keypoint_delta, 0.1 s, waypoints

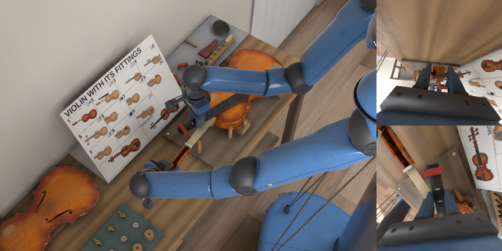R 3 1431 1018, 3 100 2, -55 0 84, 28. L -85 1471 855, 31 70 65, -85 -11 51, 38. Base. Camera 2378, -2 82 57, 100 2 0

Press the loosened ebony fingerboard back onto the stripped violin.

R500485500495500507505500493 L500500501534505478469497517 B500500500
